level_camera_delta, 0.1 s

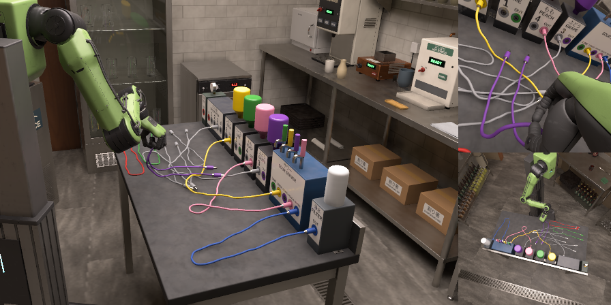R -259 713 1520, -16 99 3, 98 16 -8, 0, tips 18 37 107, 19 53 108, 7 44 68, -10 41 60. Base. Camera 845, 2 42 91, 100 -4 0

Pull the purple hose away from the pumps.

R470538488498507511501t500503499i500496498m500500500r500500500 B500500500
